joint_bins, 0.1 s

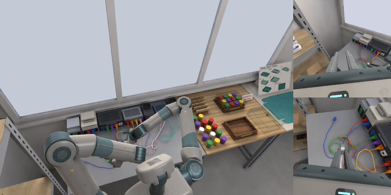R joints 102 33 -107 130 -117 50 -128, 525 8 122, 31 49 -82, 84 -54 0, 15. L joints 154 13 -95 142 -64 102 -28, 366 154 403, 64 51 -57, 62 -79 0, 30. Torso joints 635. Base. Camera -183 212 1348, 61 -35 -71, -47 -88 3

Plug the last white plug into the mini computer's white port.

130 124 127 118 135 139 142 0 128 128 128 128 128 128 127 59 127 128 128 128
